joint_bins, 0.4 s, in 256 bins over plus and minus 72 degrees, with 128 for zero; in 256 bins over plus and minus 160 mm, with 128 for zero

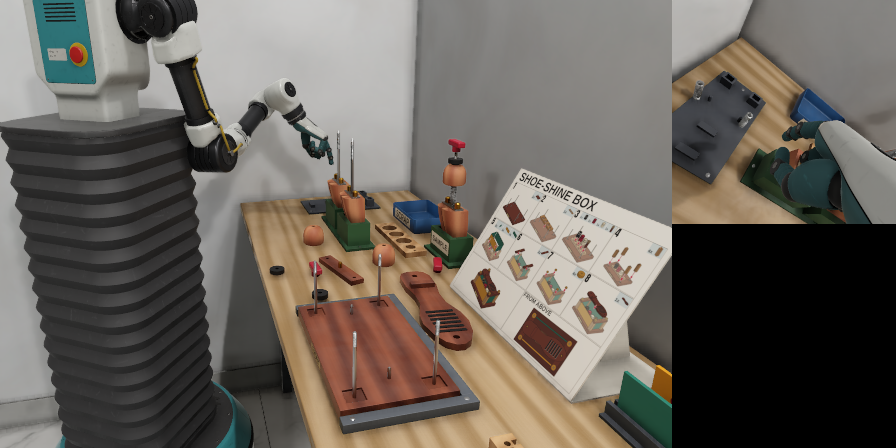R joints 11 4 102 -22 -93 50, 448 -323 180, -5 7 -100, 57 -82 -9, 0, tips 32 70 104, 28 109 122, 5 39 72, -10 38 59, -22 37 54. Torso joints 453. Base. Camera -1015 -950 536, 88 33 -33, 35 -94 -1

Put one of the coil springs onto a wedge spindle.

128 128 128 128 128 128 248 117 81 133 126 126 128 129 174 157 128 130 133 128 129 130 128 128 128 128
